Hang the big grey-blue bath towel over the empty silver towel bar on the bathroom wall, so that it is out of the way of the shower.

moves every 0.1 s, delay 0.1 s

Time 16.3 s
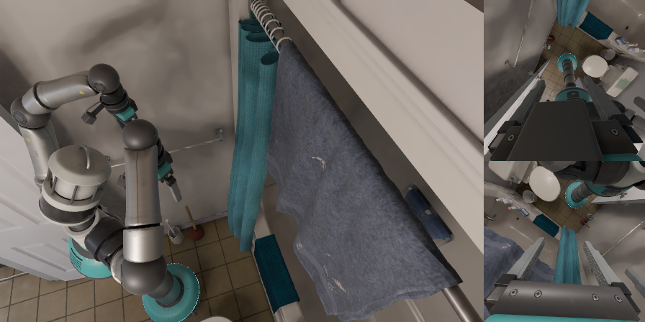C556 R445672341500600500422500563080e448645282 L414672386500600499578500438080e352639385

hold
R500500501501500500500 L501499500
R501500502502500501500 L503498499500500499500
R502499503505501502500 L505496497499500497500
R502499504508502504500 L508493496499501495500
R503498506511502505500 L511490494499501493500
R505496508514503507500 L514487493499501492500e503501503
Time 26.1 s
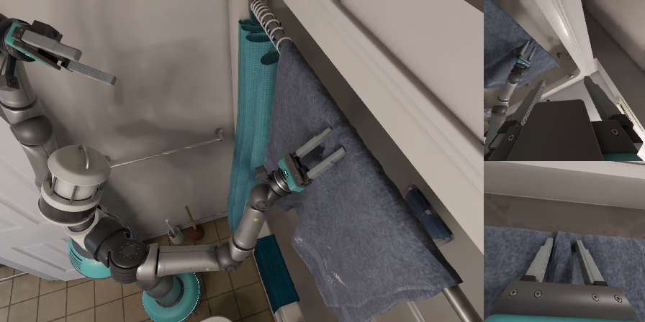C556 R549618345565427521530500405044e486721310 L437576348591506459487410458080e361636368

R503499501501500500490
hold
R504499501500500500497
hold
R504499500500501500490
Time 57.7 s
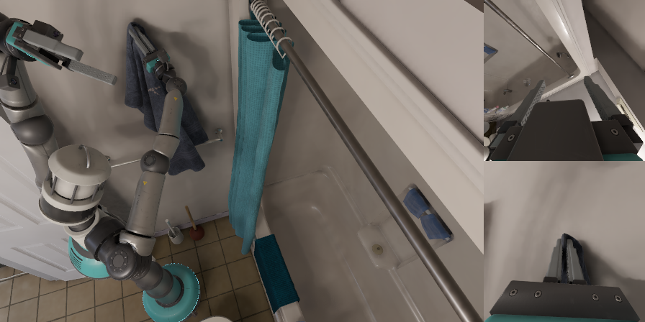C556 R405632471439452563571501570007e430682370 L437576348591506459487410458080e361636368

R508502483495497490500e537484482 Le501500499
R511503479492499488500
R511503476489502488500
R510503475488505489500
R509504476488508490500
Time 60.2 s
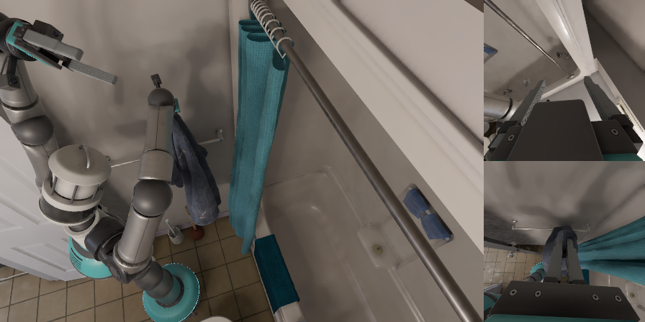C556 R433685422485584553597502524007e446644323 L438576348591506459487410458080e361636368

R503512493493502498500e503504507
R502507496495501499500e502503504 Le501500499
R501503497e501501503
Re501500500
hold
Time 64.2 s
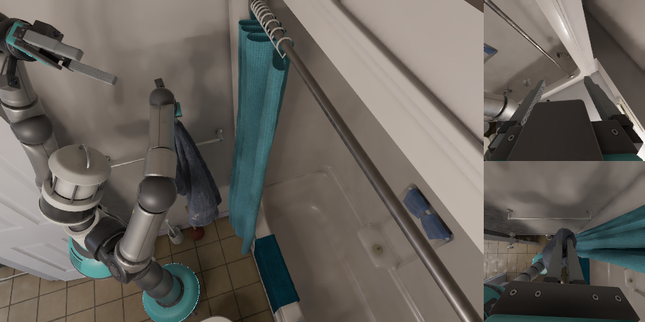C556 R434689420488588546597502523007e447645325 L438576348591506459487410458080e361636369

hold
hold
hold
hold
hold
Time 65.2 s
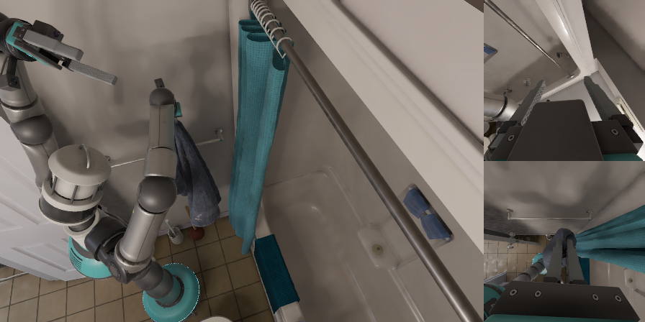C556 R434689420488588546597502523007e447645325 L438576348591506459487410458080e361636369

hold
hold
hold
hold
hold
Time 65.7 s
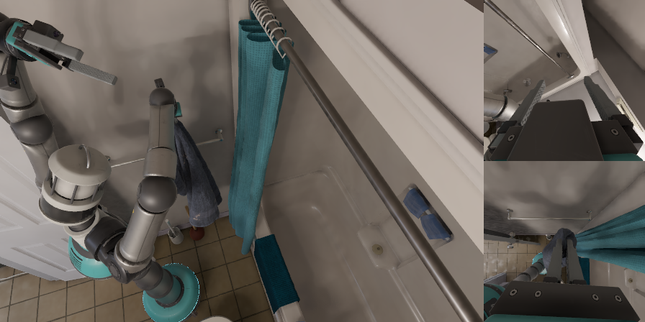C556 R434689420488588546597502523007e447645325 L438576348591506459487410458080e361636369

hold
hold
hold
hold
hold
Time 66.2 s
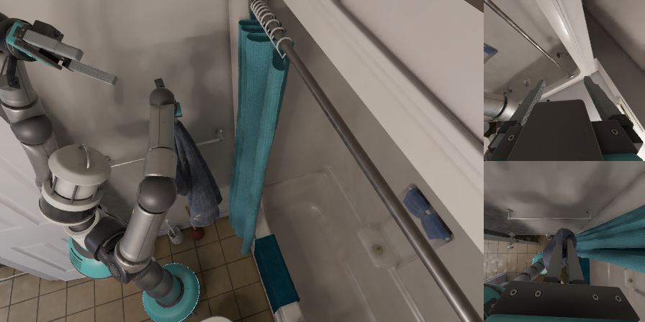C556 R434689420488588546597502523007e447645325 L438576348591506459487410458080e361636369

hold
hold
hold
hold
hold
hold
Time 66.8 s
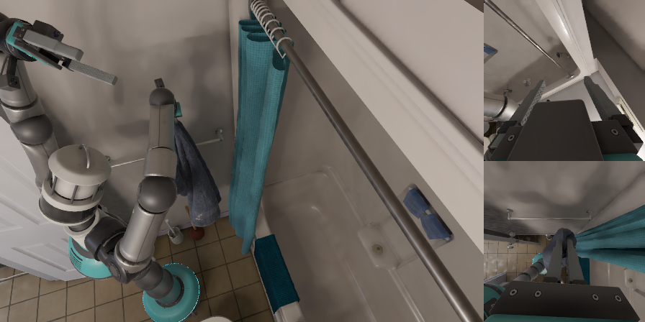C556 R434689420488588546597502523007e447645325 L438576348591506459487410458080e361636369

hold
hold
hold
hold
hold
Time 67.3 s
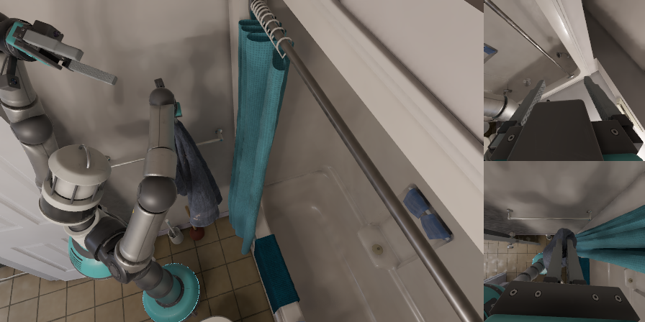C556 R434689420488588546597502523007e447645325 L438576348591506459487410458080e361636369

hold
R497496503502500499500
R495491507504499499500e502503503
R490484514507497500500e504505507 Le502501498
R487479521509496501500
R482473527512497503500
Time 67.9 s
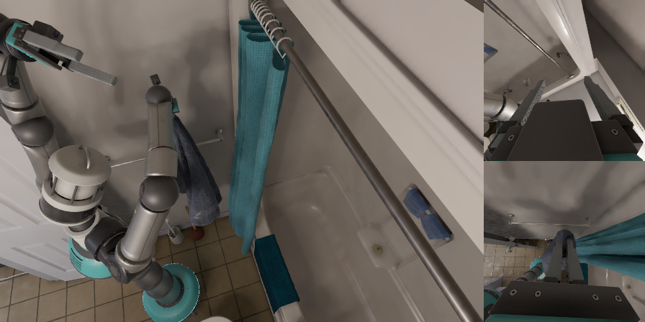C556 R431683426486583554596500526007e448647328 L438576348591506459487410458080e362636368

R479470530514498504500
R479467531515498504500
R481466530515498504500
R483464529515499504500
R484463529515500504500
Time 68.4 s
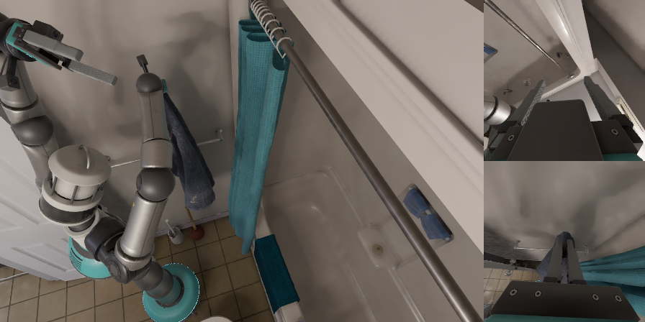C556 R419664444478563574596499530007e443648335 L438576348591506459487410458080e362636368

R484462528514500505500
R486461527514500505500
R487461526515500504500
R487461526515500504500
R487461526515500504500
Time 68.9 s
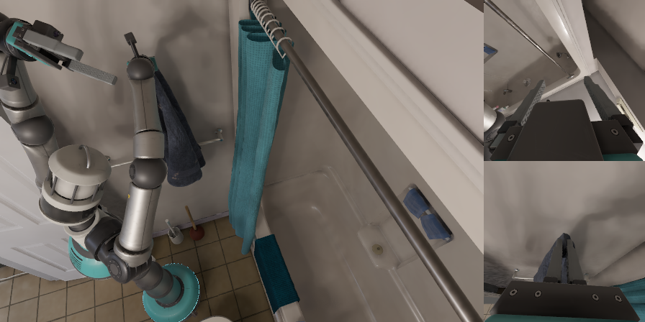C556 R412646458473542587596500530007e435651346 L438576348591506459487410458080e362636368

R488463525515501504500
R490468521514502504500
R492474517512502503500
R496482511509501502500
R498489506
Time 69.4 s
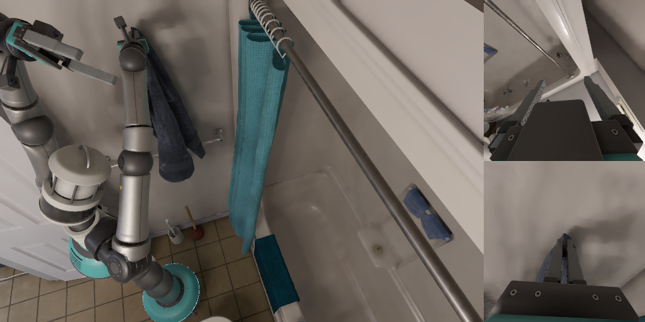C556 R407631468473521594596499528007e423658357 L438576348591506459487410458080e362636368

R500494503503500501500e492505505
hold
hold
hold
hold
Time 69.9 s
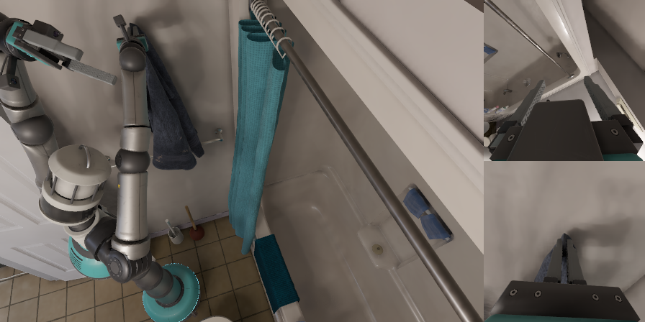C556 R407631469473519594596499528007e421660358 L438576348591506459487410458080e361636368

hold
hold
hold
hold
hold
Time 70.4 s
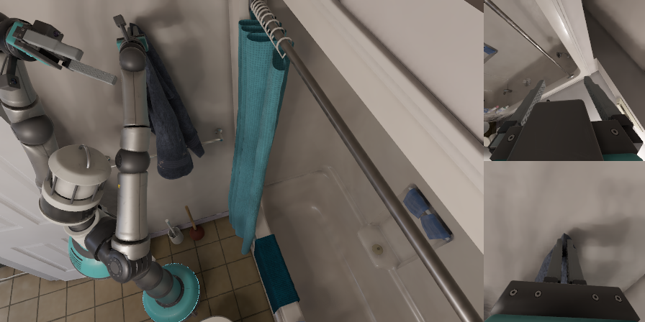C556 R407630469473519594596499528007e421660358 L438576348591506459487410458080e361636368

hold
hold
hold
hold
hold
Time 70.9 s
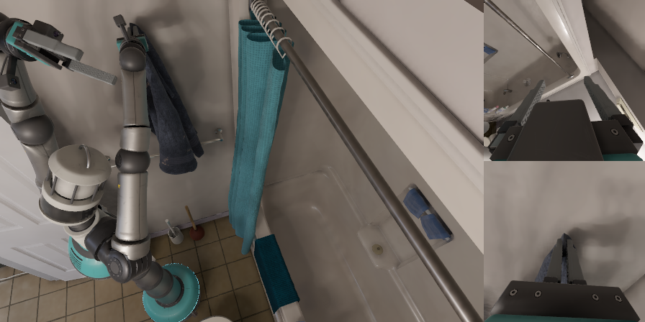C556 R407630469473519594596499528007e421660358 L438576348591506459487410458080e361636368

hold
hold
hold
hold
hold
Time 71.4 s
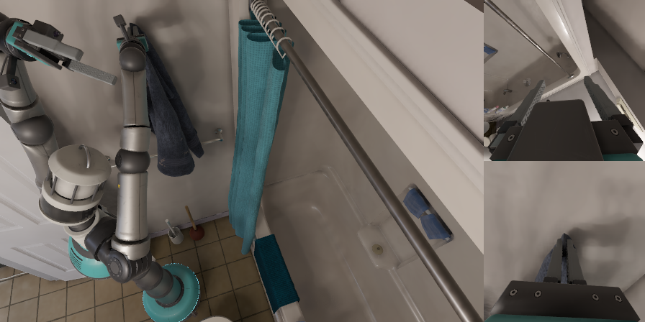C556 R407630469473519594596499528007e421660358 L438576348591506459487410458080e361636368

hold
hold
hold
hold
hold
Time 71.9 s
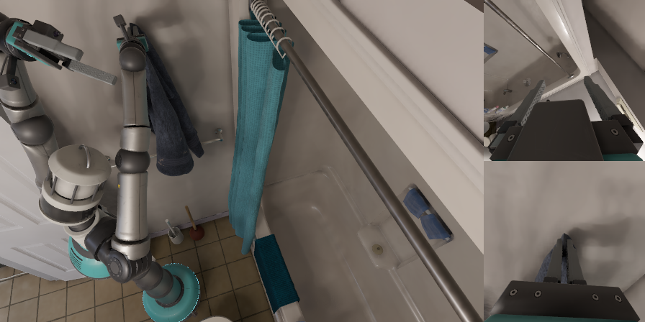C556 R407630469473519594596499528007e421660358 L438576348591506459487410458080e361636368

hold
hold
hold
hold
hold
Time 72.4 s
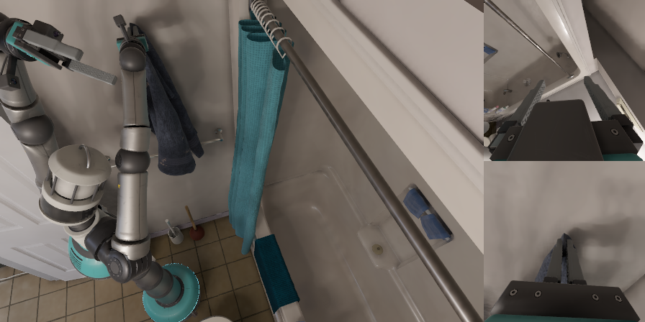C556 R407630469473519594596499528007e421660358 L438576348591506459487410458080e361636368

hold
hold
hold
hold
hold
hold
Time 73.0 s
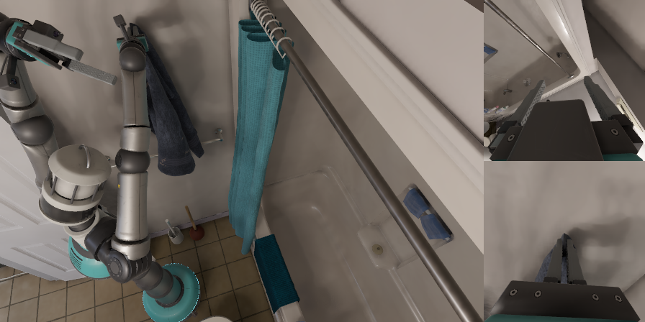C556 R407630469473519594596499528007e421660358 L438576348591506459487410458080e361636368

hold
hold
hold
hold
hold
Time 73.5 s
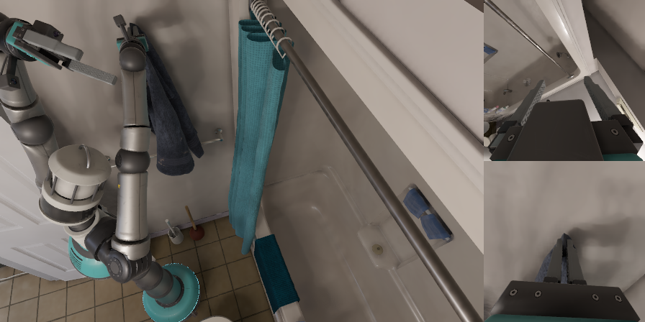C556 R407630469473519594596499528007e421660358 L438576348591506459487410458080e361636368

hold
hold
hold
hold
hold
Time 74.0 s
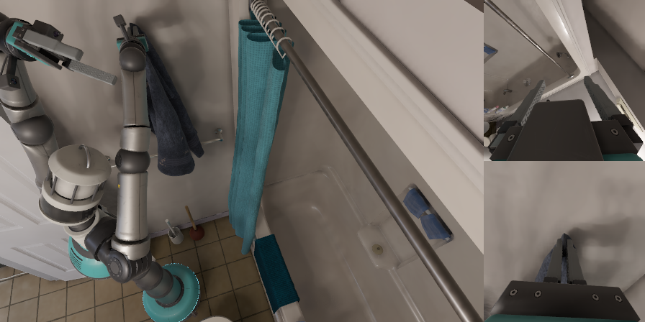C556 R407630469473519594596499528007e421660358 L438576348591506459487410458080e361636368

hold
hold
R500498500502500499500
R499497500504499497500
R499495499507497494500
R499493499509496492500
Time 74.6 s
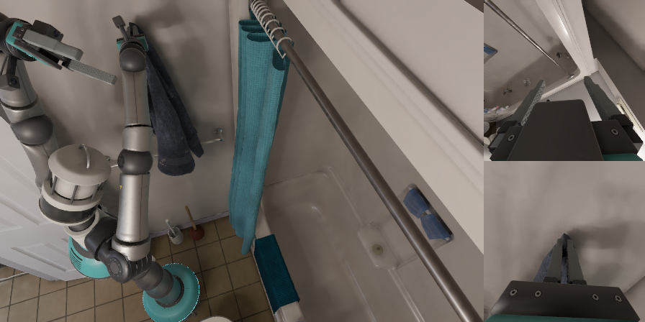C556 R406629469471514595595491530007e425657356 L438576348591506459487410458080e361636368

R499492499511495491500
R498492500512494491500
R498492501512494490500
R498492500512495490500
R498492500512494490500
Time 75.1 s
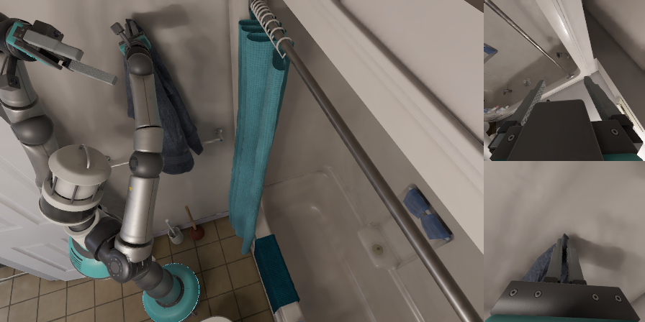C556 R405626469464501593589470535007e433659355 L438576348591506459487410458080e361636368

R498492500512494490500
R498493501512494490500
R498492500512494490500
R498493500511495492500
R498493500510496493500
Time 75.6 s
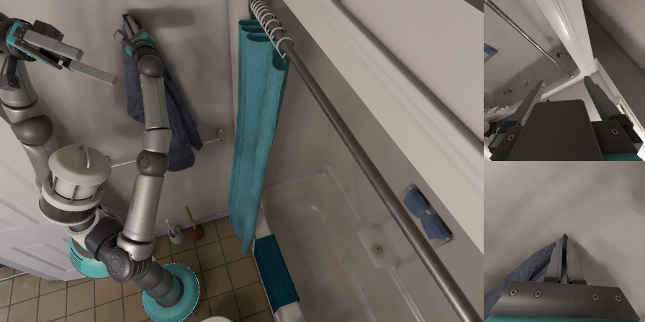C556 R405622470454490588578448535007e433665360 L438576348591506459487410458080e361636368

R498495500507497495500
R498497500504498497500
R499499500502499498500
R500499499502500499500
hold
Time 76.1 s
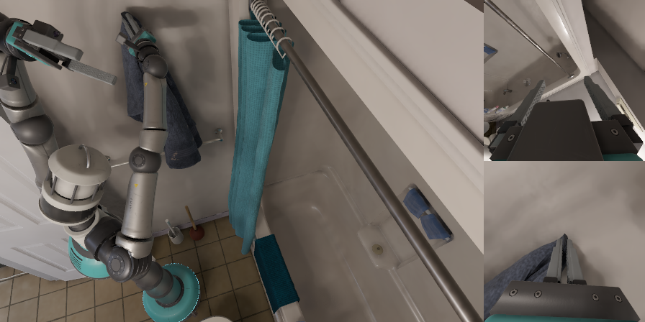C556 R404621470450486586574442534007e428666362 L438576348591506459487410458080e361636368

R501499499
hold
hold
hold
hold
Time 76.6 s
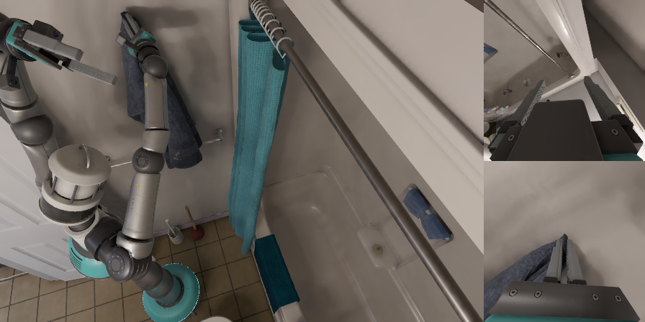C556 R404621470450486586574442533007e429666362 L438576348591506459487410458080e361636368

hold
R500500499
hold
hold
hold
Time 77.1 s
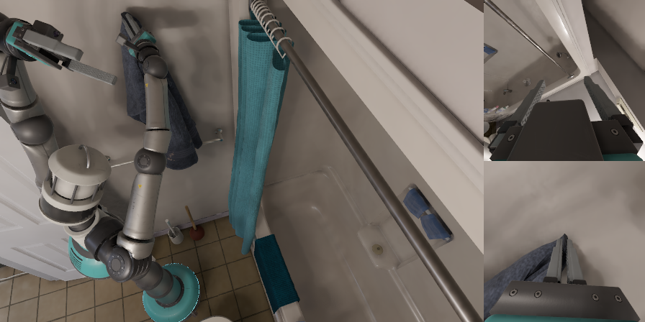C556 R404621470450486586574442533007e430666361 L438576348591506459487410458080e361636368

hold
hold
hold
hold
hold
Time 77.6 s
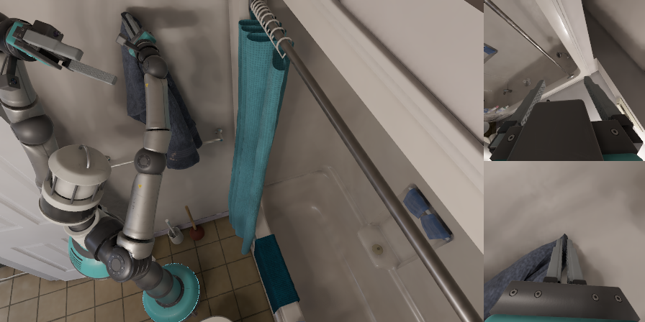C556 R404621470450486586574442533007e430666362 L438576348591506459487410458080e361636368

hold
hold
hold
hold
hold
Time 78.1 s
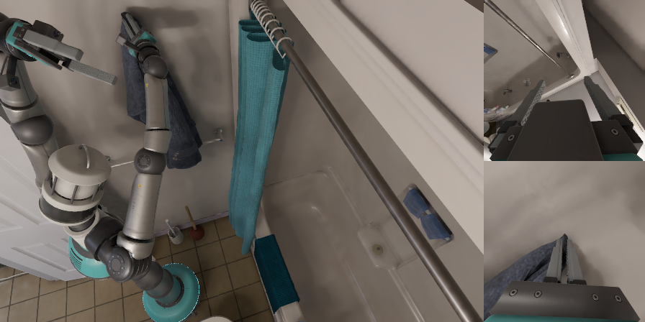C556 R404621470450486586574442533007e430666362 L438576348591506459487410458080e361636368

hold
hold
hold
hold
hold
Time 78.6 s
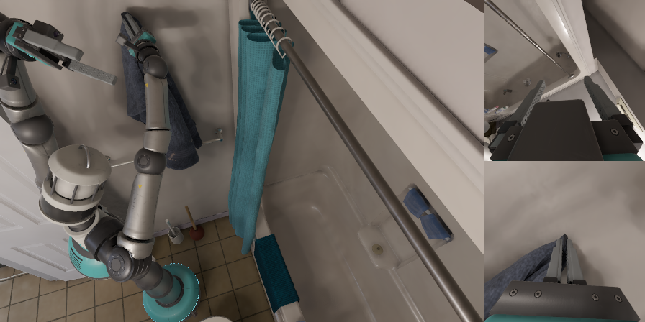C556 R404621470450486586574442533007e430666362 L438576348591506459487410458080e361636368

hold
hold
R498498499502500500500
R497496499504499500500
R494494498508498500500
R491491498511497500500
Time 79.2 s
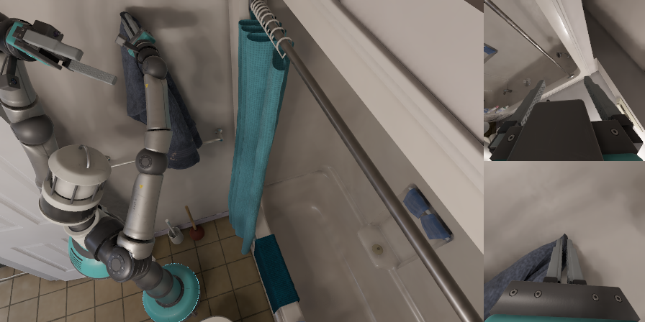C556 R403620470450483585574441532007e432667362 L438576348591506459487410458080e361636368

R491490498512497500500
R490490498512497500500
R493493498509498500500
R495495499506499500500
R498497499
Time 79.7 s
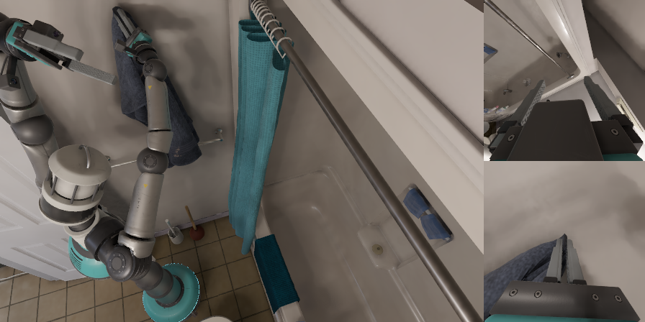C556 R399616469446468578573436524007e430671365 L438576348591506459487410458080e361636368

R499499499502500500500
hold
hold
hold
hold
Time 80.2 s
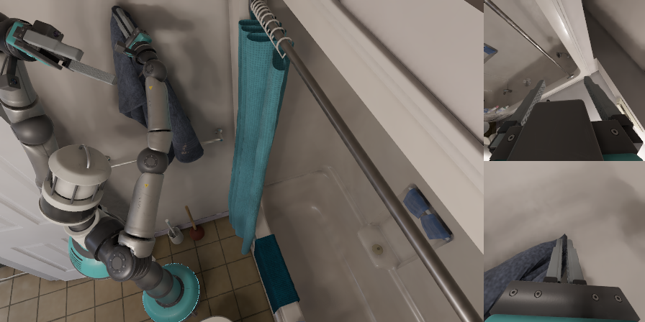C556 R399616469446467577573435523007e430671365 L438576348591506459487410458080e361636368

hold
hold
hold
hold
hold
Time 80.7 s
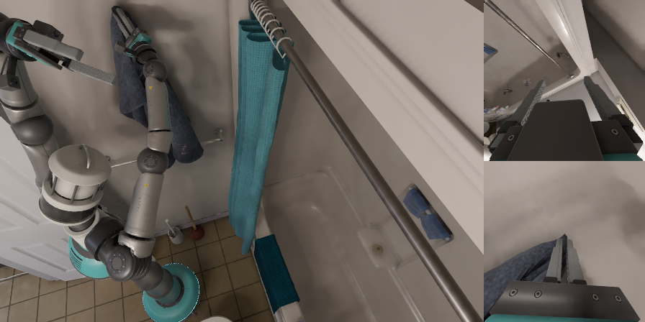C556 R399616469446467577573435523007e430671365 L438576348591506459487410458080e361636368

hold
hold
hold
hold
hold
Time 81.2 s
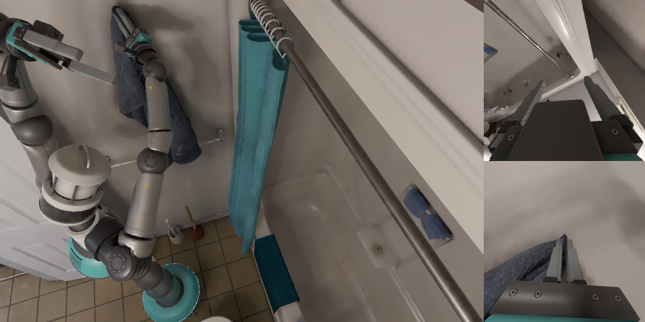C556 R399616469446467577573435523007e430671365 L438576348591506459487410458080e361636368

hold
hold
hold
hold
hold
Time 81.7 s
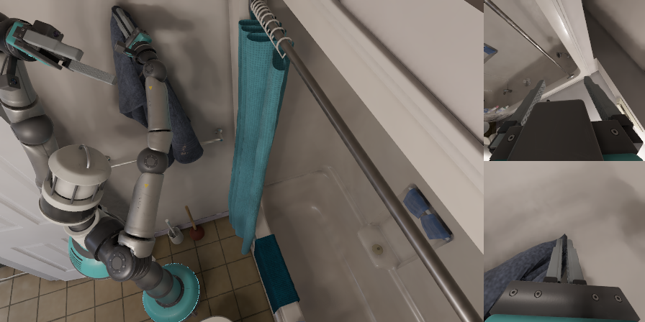C556 R399616469446467577573435523007e430671365 L438576348591506459487410458080e361636368

hold
hold
hold
hold
hold
